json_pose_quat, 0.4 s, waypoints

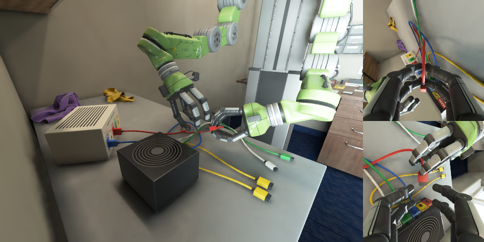R 583 31 124, -10 58 -81, 17 81 56, 36, tips 19 -26 146, 18 26 147, -18 26 146, -18 -26 147. L 519 57 89, 38 -83 -40, 23 50 -83, 0, tips 19 8 146, 18 -8 147, -18 -11 143, -18 11 144. Base. Camera 913 319 325, -62 -66 -41, -72 69 -2
{"right": {"position": [0.583, 0.031, 0.124], "rotation": [0.073, -0.067, -0.949, -0.298], "gripper": 0.036, "thumb": [0.019, -0.026, 0.146], "index": [0.018, 0.026, 0.147], "middle": [-0.018, 0.026, 0.146], "ring": [-0.018, -0.026, 0.147]}, "left": {"position": [0.519, 0.057, 0.089], "rotation": [0.227, 0.001, 0.837, -0.498], "gripper": 0.000, "thumb": [0.019, 0.008, 0.146], "index": [0.018, -0.008, 0.147], "middle": [-0.018, -0.011, 0.143], "ring": [-0.018, 0.011, 0.144]}, "base": [0.000, 0.000, 0.000]}

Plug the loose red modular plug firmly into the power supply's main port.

{"right": {"position": [0.632, 0.046, 0.136], "rotation": [-0.098, 0.106, -0.945, -0.294], "middle": [-0.018, 0.025, 0.146]}, "left": {"position": [0.523, 0.058, 0.087], "rotation": [0.241, -0.004, 0.853, -0.463], "middle": [-0.018, 0.005, 0.135], "ring": [-0.018, -0.005, 0.135]}}
